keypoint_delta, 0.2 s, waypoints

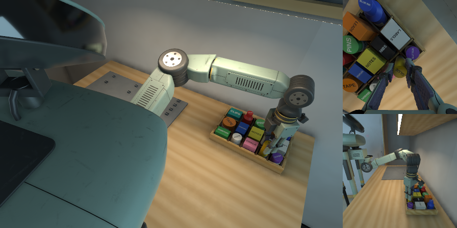R 345 592 425, 0 100 0, 18 0 -98, 27. Base. Camera 677, 0 71 70, 100 0 0

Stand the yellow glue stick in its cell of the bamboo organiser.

R500499500498500508502500492 B500500500
